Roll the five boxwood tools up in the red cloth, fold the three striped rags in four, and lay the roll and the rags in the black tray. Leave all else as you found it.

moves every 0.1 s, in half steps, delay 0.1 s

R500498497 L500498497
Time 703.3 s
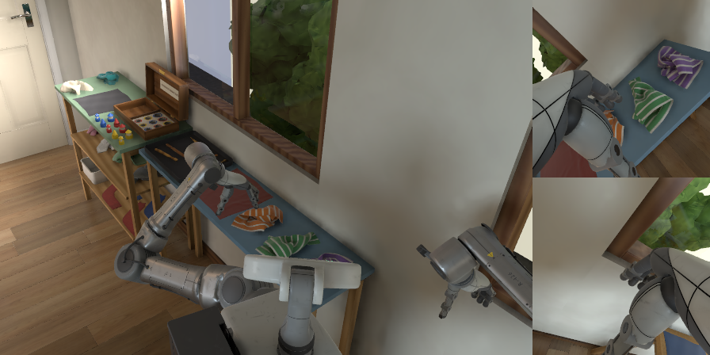C534 R631733451500600500590500543104t509490633i525612635m507613635r489613631e644681360 L486734546500600500410500457104t509510633i525388635m506387635r489387631e419741489

R500496497 L500494497
R500488497e500490503 L499488499e501490501
R498478496e500480503 L497478497e500480500
R498468496e500470503 L498468496e500470500
R498460496e500464503 L498460496e500462500
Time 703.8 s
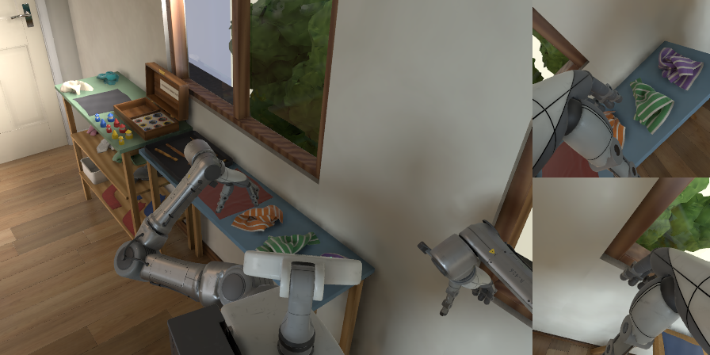C534 R631730451500600500590500543104t509490633i525612635m507613635r489613631e644679360 L486731546500600499410500457104t509510633i525388635m506387635r489387631e419739489

R499450499e499454504 L500450497e500454503
R499444499e497450503 L500444497e500448506
R499446499e497452503 L500446497e500450506
R500452497e499458501 L499452499e502456504
R500460497e500462503 L499458499e501462501
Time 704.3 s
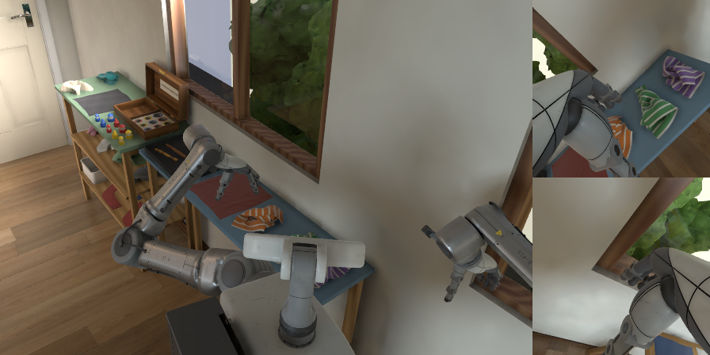C534 R631717451500600500590500543104t509490633i525612635m507613635r489613631e644667360 L486719546500600499410500457104t509510633i525388635m506387635r489387631e419727490

R500460497e500462503 L498458496e501460501
R498458496e500460503 L498458496e500460500
R498456496e500458503 L498456496e501458501
R500454497e500456503 L500454497e501456501
R500452497e500456503 L500452497e501454501
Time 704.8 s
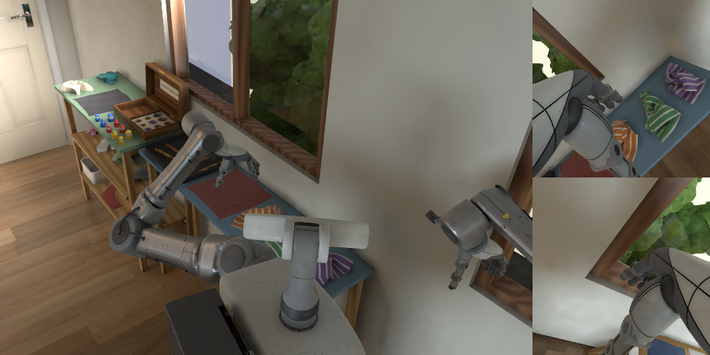C534 R631706451500600500590500543104t509490633i525612635m507613635r489613631e644657360 L486708546500600499410500457104t509510633i525388635m506387635r489387631e419717490

R500452497e500456503 L500452497e500454500
R497452497e500454503 L498452496e500454500
R497454497e499454504 L498452496e500454500
R498454496e500456503 L497452497e501454501
R500452497e500454503 L499452499e500454503
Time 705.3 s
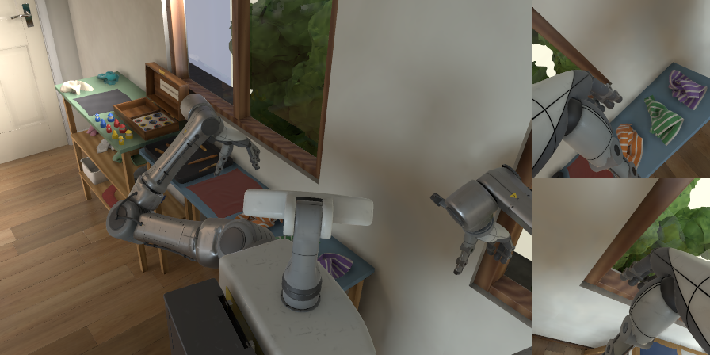C534 R631694451500600500590500543104t509490633i525612635m507613635r489613631e644645360 L486696546500600499410500457104t509510633i525388635m506387635r489387631e419704490

R500452497e500456503 L500454497e501454501
R500454497e500456503 L500454497e500454500
R498454496e500454503 L498452496e500454500
R498452496e500454503 L498450496e501454501
R498452496e499454504 L498450496e501454501
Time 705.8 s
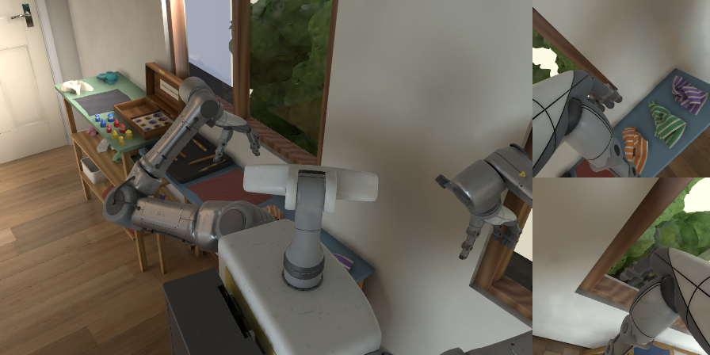C534 R631682451500600500590500543104t509490633i525612635m507613635r489613631e644633360 L486684546500600499410500457104t509510633i525388635m506387635r489387631e419692490

R500456497e499456504 L500456497e500456500
R499464499e500462503 L500464497e500462497
R497474497e502472504 L500474497e500472497
R498484496 L498484496
hold
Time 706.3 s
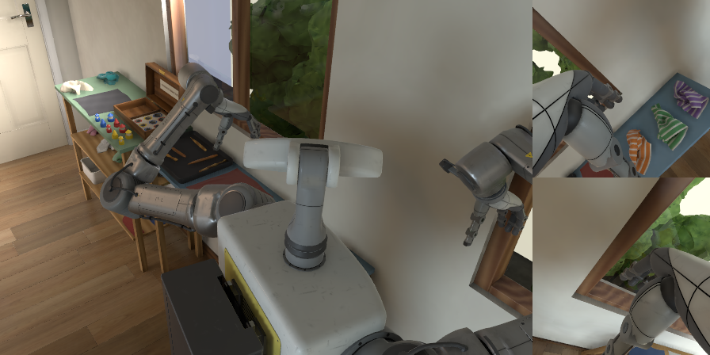C534 R631673451500600500590500543104t509490633i525612635m507613635r489613631e644622361 L486675546500600499410500457104t509510633i525388635m506387635r489387631e419682489

hold
hold
hold
hold
B499503500
B499507501
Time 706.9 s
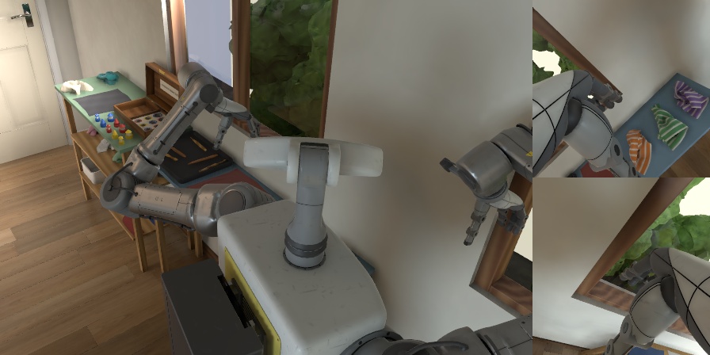C534 R631673451500600500590500543104t509490633i525612635m507613635r489613631e644621360 L486674546500600499410500457104t509510633i525388635m506387635r489387631e419682489

L497498500 B498512502
R496498502 B497515502
B496519502
B496523503
B495527504
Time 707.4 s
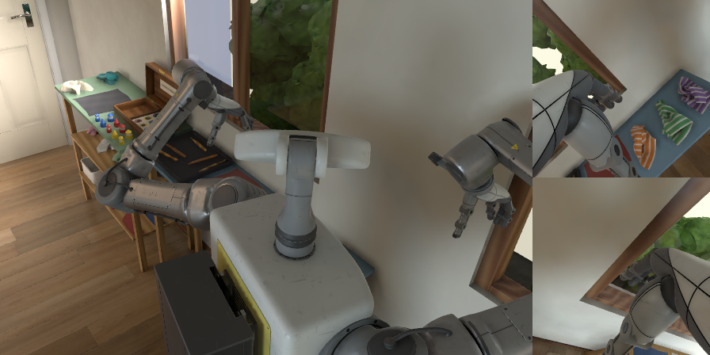C534 R626673458500600500590500544104t509490633i525612635m507613635r489613631e640621367 L480674552500600499410500456104t509510633i525388635m506387635r489387631e415682494

B494531504
B494534504
B493537505
B492541506
B492544506
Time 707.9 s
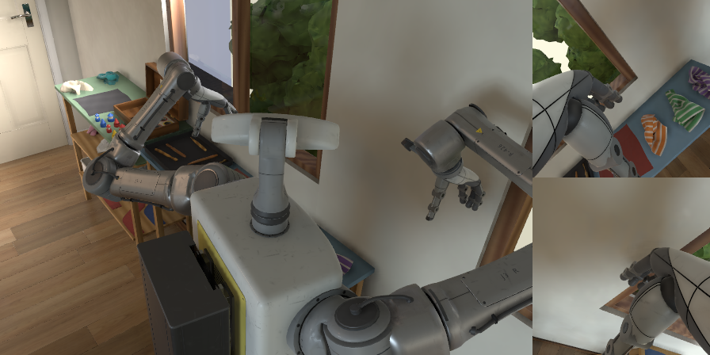C534 R614673475500600500589500545104t509490633i525612635m507613635r489613631e631621382 L467674566500600499411500455104t509510633i525388635m506387635r489387631e403682506

B492547506
B491550506
B490553507
B489555507
B489557507
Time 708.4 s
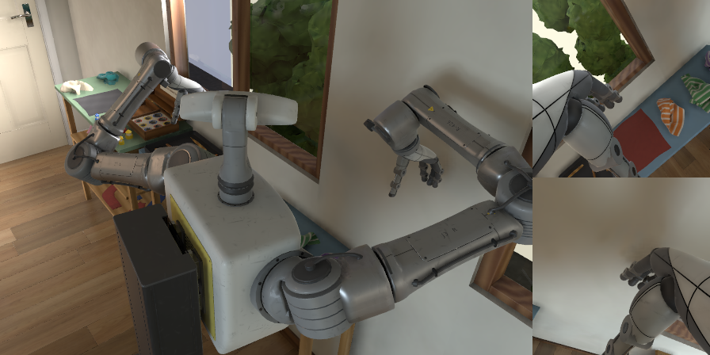C534 R596673498500600500588500547104t509490633i525612635m507613635r489613631e616621405 L447674586500600499412500453104t509510633i525388635m506387635r489387631e385681524

B489560507
B489561508
B488563509
B488564509
B487566509
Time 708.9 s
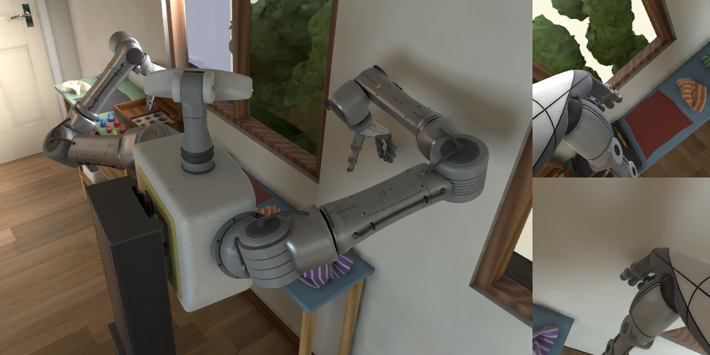C534 R574673527500600500587500550104t509490633i525612635m507613635r489613631e596621434 L422674610500600499413500450104t509510633i525388635m506387635r489387631e362681546

B487567508
B487568508
B487567509
B487568509
B487568509
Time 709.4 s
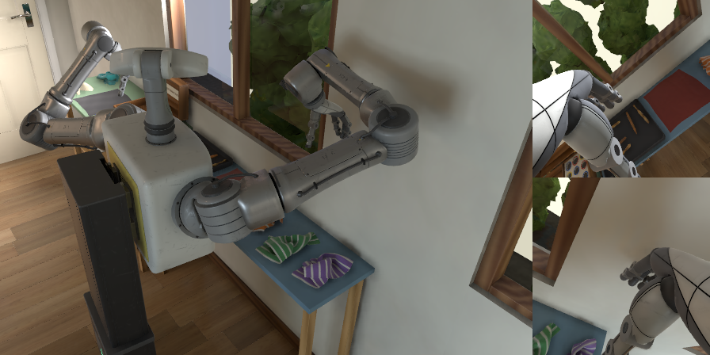C534 R547673557500600500585500553104t509490633i525612635m507613635r489613631e573621465 L393674636500600499415500447104t509510633i525388635m506387635r489387631e335681570

B487568509
B487567509
L498498496 B488566509
B488565508
B488564508
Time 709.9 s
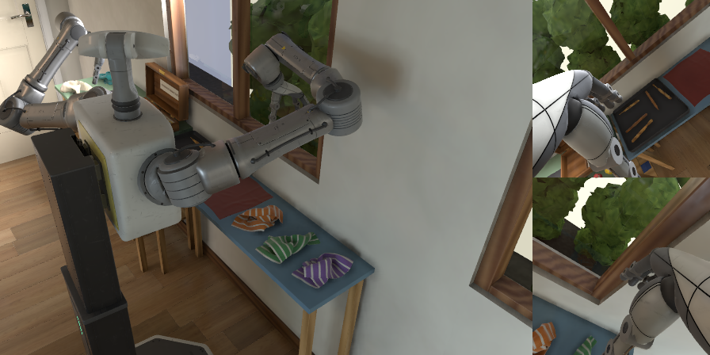C534 R520673587500600500583500555104t509490633i525612635m507613635r489613631e548621496 L363674661501600499417500445104t509510633i525388635m506387635r489387631e308681593

B488563508
B488562508
B489560508
B489557508
B490554507
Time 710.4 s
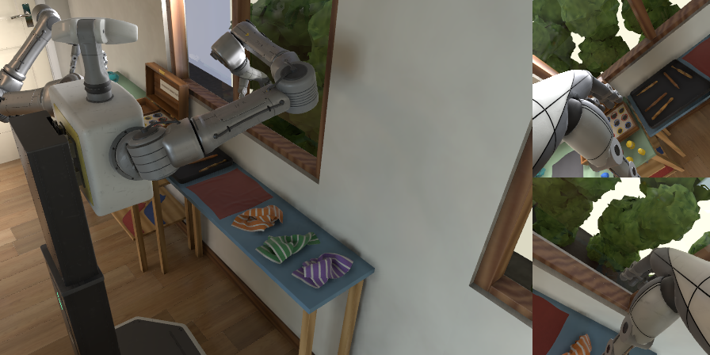C534 R494673614500600500582500558104t509490633i525612635m507613635r489613631e525621524 L336674683501600499418500442104t509510633i525388635m506387635r489387631e282681614

B490552507
B491550506
B491547506
B492544506
B492540506
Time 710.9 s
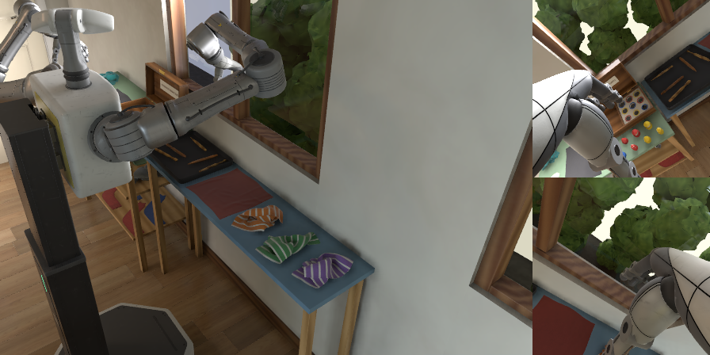C534 R473673635500600500580500560104t509490633i525612635m507613635r489613631e505621546 L313674700500600499420500440104t509510633i525388635m506387635r489387631e260681630

B493537505
B494534504
B495531504
B495527503
B496522503
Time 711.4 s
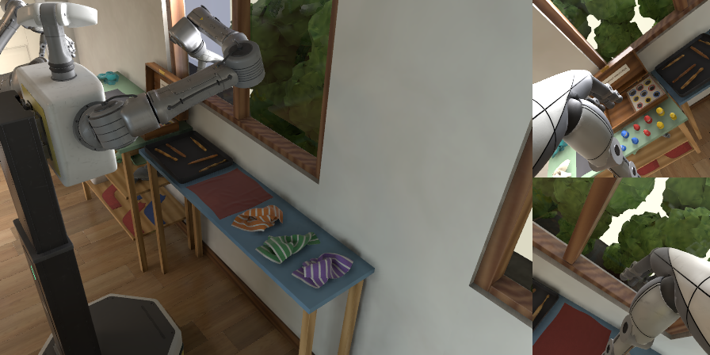C534 R458673649500600500579500561104t509490633i525612635m507613635r489613631e491621562 L297674712501600499421500439104t509510633i525388635m506387635r489387631e244681642

B496518502
B497514502
B498511501
B499507501
hold
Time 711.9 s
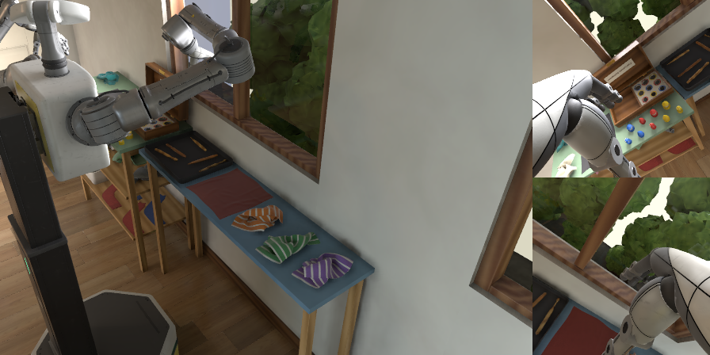C534 R451673655500600500579500561104t509490633i525612635m507613635r489613631e484621569 L289674717501600500421500438104t509510633i525388635m506387635r489387631e236681647

hold
hold
hold
hold
hold
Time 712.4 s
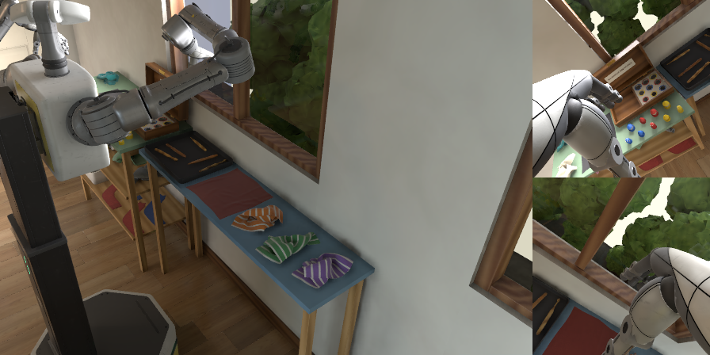C534 R451673655500600500579500562104t509490633i525612635m507613635r489613631e483621570 L289674717500600500421500438104t509510633i525388635m506387635r489387631e236681647

hold
hold
hold
hold
R496500496500500503500
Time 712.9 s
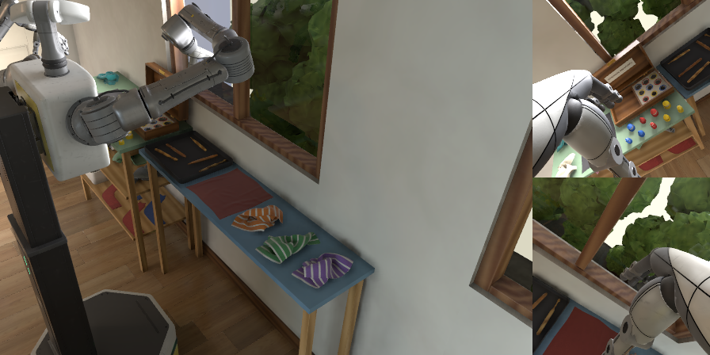C534 R451673656500600500579500562104t509490633i525612635m507613635r489613631e483621570 L289674717500600500421500438104t509510633i525388635m506387635r489387631e236681647

R484506497504502511500
R471514496507504522500e507516495
R456522493508506534500e511520491
R439524491509508548500e515532489
R423520488511512560500e519544485
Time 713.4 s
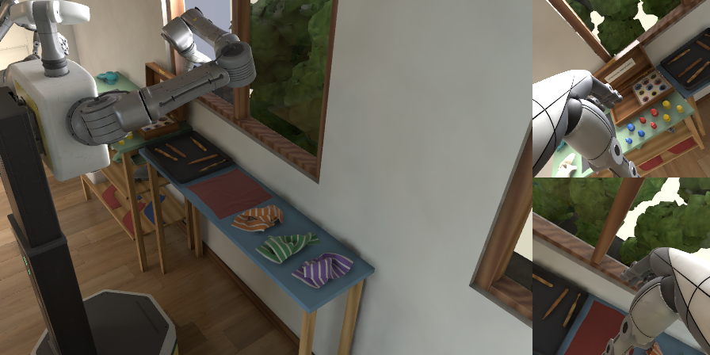C534 R443677655482598504580513559104t509490633i525612635m507613635r489613631e485624569 L289674717500600499421500438104t509510633i525388635m506387635r489387631e236682647

R411514486512520574500e521554479
R400500483510528589500e524558470
R398480482503534602500e524566467
R402456480498542613500e523576462
R418430481489550624500e523580453
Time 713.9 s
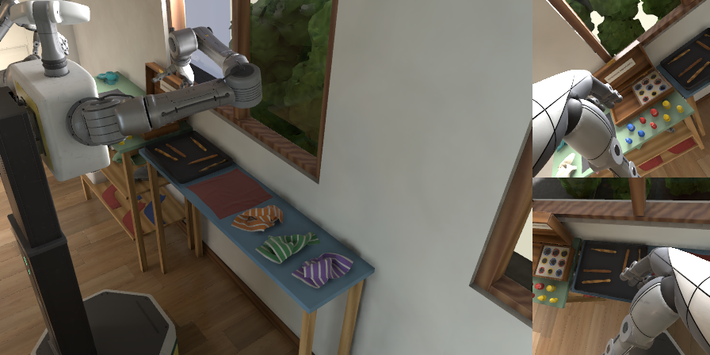C534 R416675653422559521562565544104t509490633i525612635m507613635r489613631e490637562 L289674717501600499421500438104t509510633i525388635m506387635r489387631e236682647

R444410482481554633500e522584445
R478394486476554639500e519590434
R518388489468556645500e514590427
R562398493459558648500e507596423
R596418500458554650500e498610424
